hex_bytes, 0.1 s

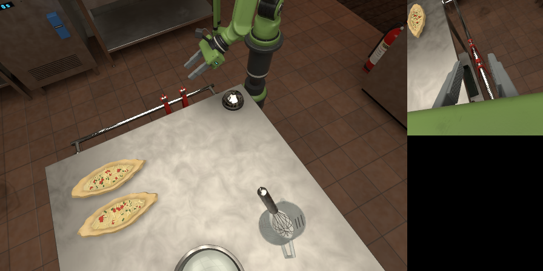R -92 622 616, -77 59 -22, -28 -1 96, 48. Camera 1628, -5 87 49, 100 6 0

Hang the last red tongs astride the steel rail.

done
